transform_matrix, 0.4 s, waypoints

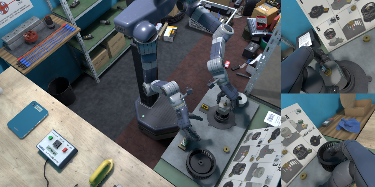R 514 -410 1067, 73 24 -64, 31 -95 0, 94, tips 15 -8 124, 23 100 126, 7 102 125, -10 40 66, -21 39 59. L 558 -195 1029, -1 -17 -99, -100 1 0, 53, tips 15 -13 125, 24 -82 125, 5 -81 125, -10 -43 56, -22 -42 51. Base. Camera 635 -886 2060, -40 41 -82, 80 59 -10
right matrix: 0.611 0.315 0.727 0.514 0.202 -0.949 0.242 -0.410 0.766 -0.001 -0.643 1.067; gripper: 0.094; thumb: 0.015 -0.008 0.124; index: 0.023 0.100 0.126; middle: 0.007 0.102 0.125; ring: -0.010 0.040 0.066; little: -0.021 0.039 0.059
left matrix: -0.006 -1.000 -0.005 0.558 -0.985 0.007 -0.171 -0.195 0.171 0.004 -0.985 1.029; gripper: 0.053; thumb: 0.015 -0.013 0.125; index: 0.024 -0.082 0.125; middle: 0.005 -0.081 0.125; ring: -0.010 -0.043 0.056; little: -0.022 -0.042 0.051
base: 0.000 0.000 0.000

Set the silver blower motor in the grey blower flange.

right matrix: 0.610 0.316 0.727 0.513 0.202 -0.949 0.242 -0.409 0.766 -0.001 -0.643 1.067; thumb: 0.015 -0.009 0.124; index: 0.024 0.103 0.125; middle: 0.007 0.102 0.126
left matrix: -0.004 -1.000 0.001 0.563 -0.985 0.004 -0.174 -0.202 0.174 -0.002 -0.985 1.027; gripper: 0.038; thumb: 0.021 -0.066 0.103; index: 0.021 -0.053 0.119; middle: 0.005 -0.053 0.115; ring: -0.010 -0.042 0.056; little: -0.021 -0.042 0.051
base: 0.000 0.000 0.001
